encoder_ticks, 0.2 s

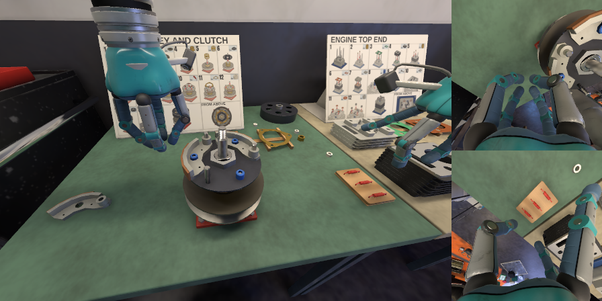R joints 86 90 -108 136 -97 61 -29, 294 -350 109, -4 1 -100, 1 -100 -1, 43, tips 0 -29 123, 94 0 110, 0 28 123, -96 0 108. L joints 110 30 -110 105 -72 55 0, 382 57 133, -2 2 -100, 9 -100 -2, 17, tips 0 15 123, 15 0 123, 0 -16 124, -15 0 124. Torso joints 466. Base. Head -9 38. Camera 162 -14 271, 78 -13 -62, -16 -99 0
3030,3074,824,3598,946,2743,1721,43,0,-29,123,94,0,110,0,28,123,-96,0,108,3305,2392,795,3240,1231,2672,2046,17,0,15,123,15,0,123,0,-16,124,-15,0,124,466,0,0,2048,1942,2481

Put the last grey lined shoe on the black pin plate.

3030,3074,824,3597,946,2743,1721,44,0,-29,123,96,0,108,0,28,123,-96,0,108,3270,2428,791,3276,1170,2673,1832,17,0,15,123,14,0,123,0,-16,124,-15,0,124,466,0,0,2048,1942,2480
